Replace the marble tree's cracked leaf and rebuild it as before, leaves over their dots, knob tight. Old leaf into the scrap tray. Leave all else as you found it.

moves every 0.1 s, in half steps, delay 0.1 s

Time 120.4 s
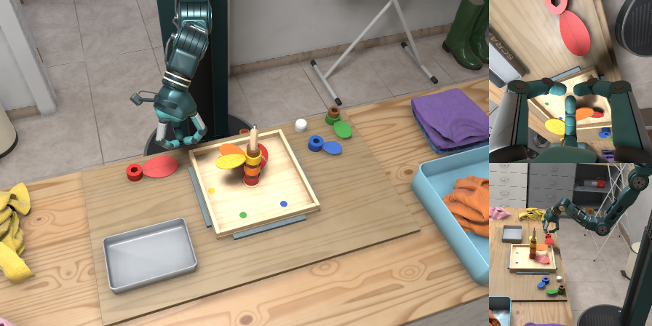C552 R465704430508598481563510577010t500485635i511506635m489506635e469675515

R562480504484470491500
R564482504484468489500
R564484504484468489500
R564486500486470490500
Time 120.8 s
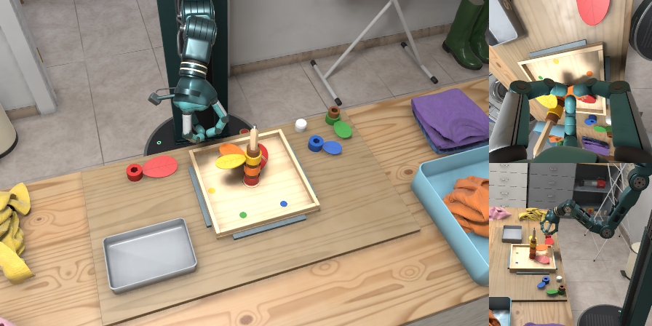C552 R480699431519594472544517588010t500486637i512507636m488507636e470677521

R562488496488472488500
R552492492490478490500
R538498491494484494500
R520500493
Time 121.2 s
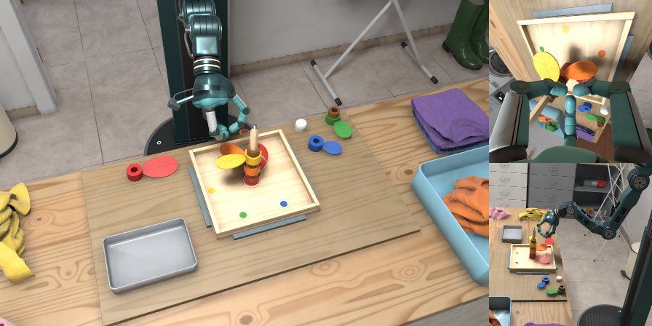C552 R493697430532590469527522594011t500486637i512507636m488507636e471678523

hold
R500500500
hold
Rt500484508m508495501
Rt500478509m488507507
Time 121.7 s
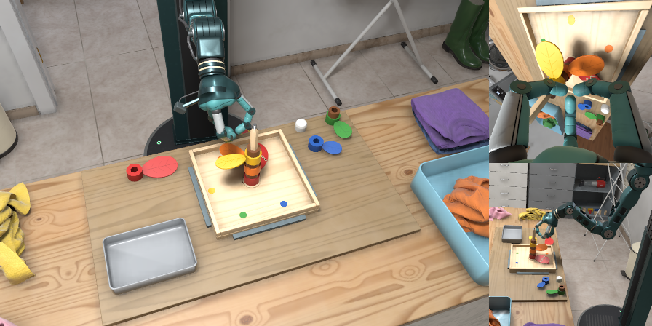C552 R496697429534589470524523594011t500486637i512507636m488507636e471678522

Rt500481507m484509508
Rt500491503m484509508
Rt500497502m485509506
Rm488507505
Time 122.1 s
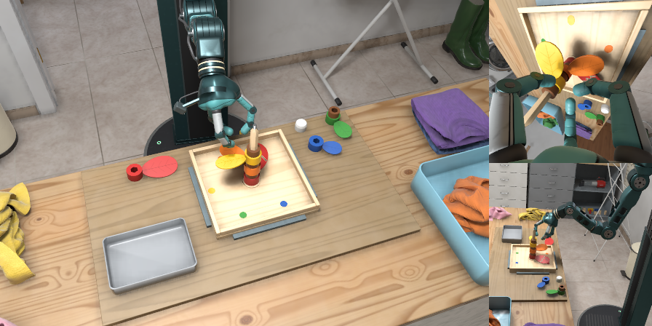C552 R496697429534589470524523594034t500464646i512507636m476514645e471678522

Rm490506504
Rt500500499m492504503
Rt500501499m494503503
Rt500500499
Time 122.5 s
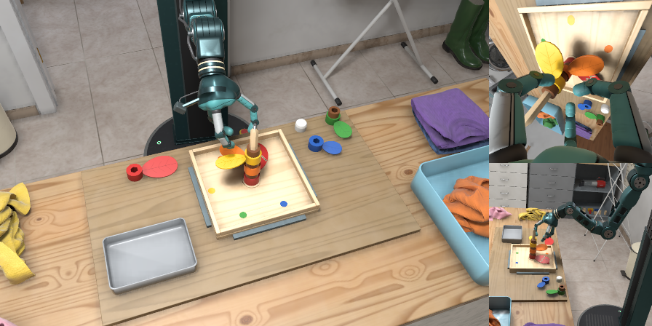C552 R496697429534589470524523594045t500464647i512507636m463521651e471678522

Rt500498502
Rt500495504
Rt500494504
Rt500502503m507496500
Rt500504502
Rt500502502
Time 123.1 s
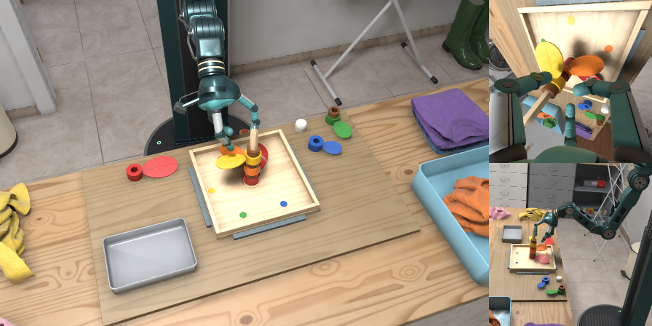C552 R496697429534589470524523594050t500459651i512507636m461523653e471678522

hold
hold
hold
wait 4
R514502486
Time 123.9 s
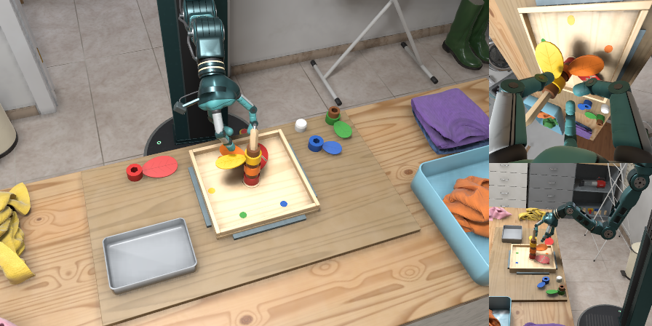C552 R496697429534589470524523594044t500461653i512507636m466519653e471678522

R529504475
R533504473
R527504477
R521512483
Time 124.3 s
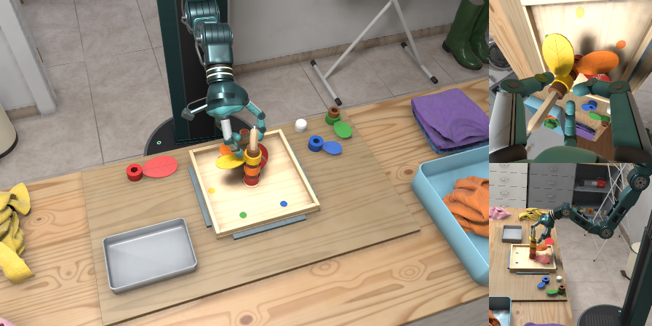C552 R501698424534589470524523594044t500461653i512507636m466519653e473676519

R516522487
R512526490
R508524492
R504516496
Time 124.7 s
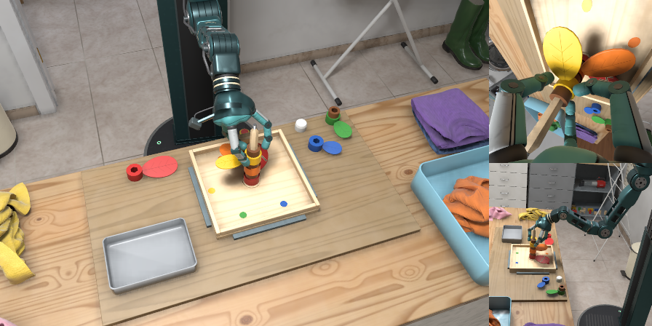C552 R505702422534589470524523594044t500461653i512507636m466519653e474675517

hold
hold
hold
Rt500507500m504498501
hold
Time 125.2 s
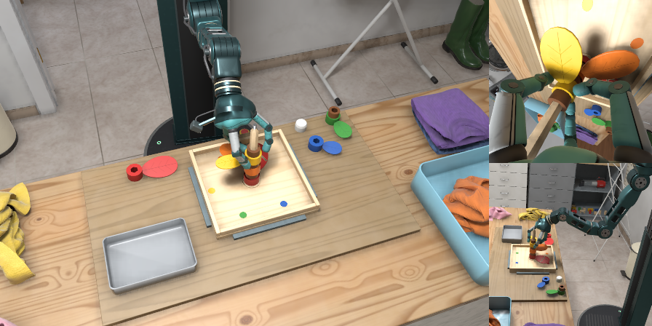C552 R505703421534589470524523594044t500462653i512507636m466519653e474675517

Rt500507500m504498501
Rt500506500m505497500
Rm505497500
Rt500504500m506497499
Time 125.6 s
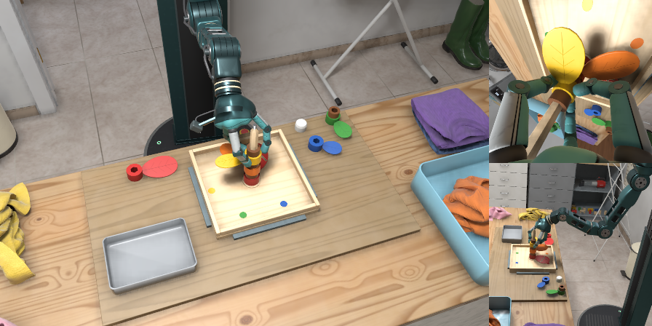C552 R505703421534589470524523594034t500470653i512507636m472516654e474675517

Rt500505499m506497499
Rt500506499m506497499
Rt500507498
R500500500t500508498
Rt500508497
Rt500507496
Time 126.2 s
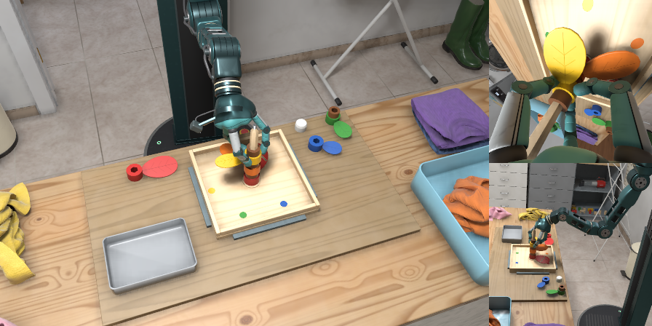C552 R505703421534589469524523594031t500473653i513507637m475515654e474675517

Rt500506496
hold
R500496500
R500480500
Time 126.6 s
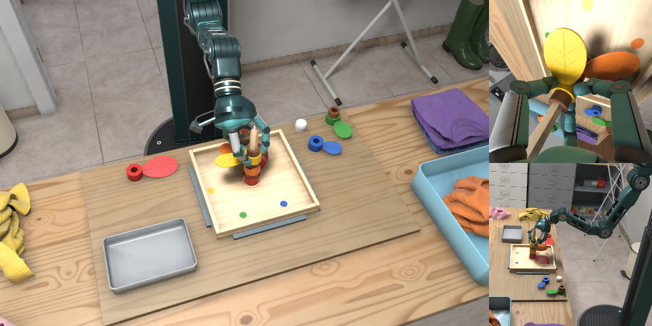C552 R505703421534589470524523594031t500472652i513507637m475515654e474675517

R500460500500502502500
R500440500
R500430500502500500500
R500436500
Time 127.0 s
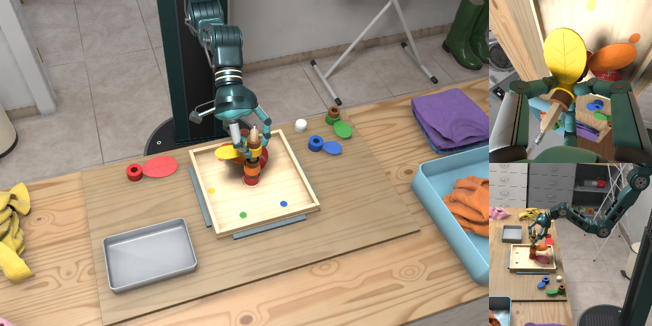C552 R505694421533589470525523594031t500473651i513508637m475515654e475674514

R500448500502500502500
R500458500502500504500
R500464500
R502468500502500502500
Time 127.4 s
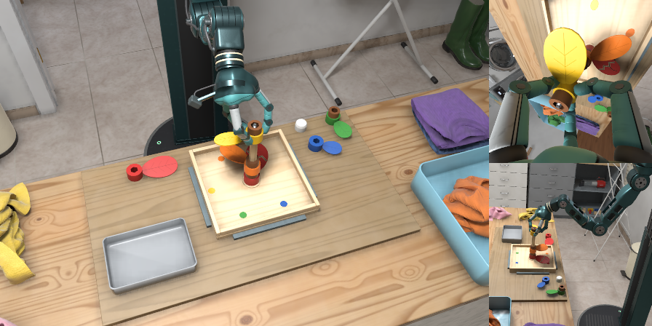C552 R505683421532590471524521595031t500473651i513508637m475515654e477671509

R500468500502500502500
R500458500
R502450500
R506450500502498500500
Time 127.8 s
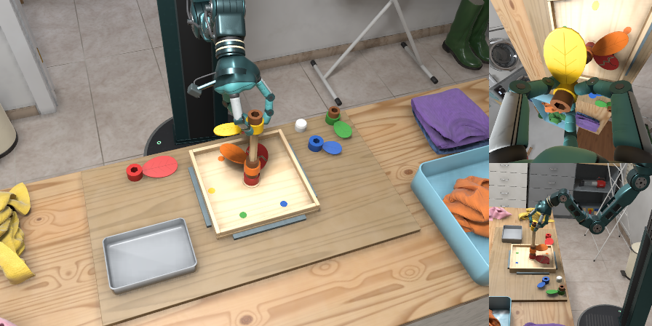C552 R505675421531591472524521595031t500473651i514508637m475515654e478668504

R516456503502496500500
R542466505500492500500
R570480508500488500500
R590502513500486500500
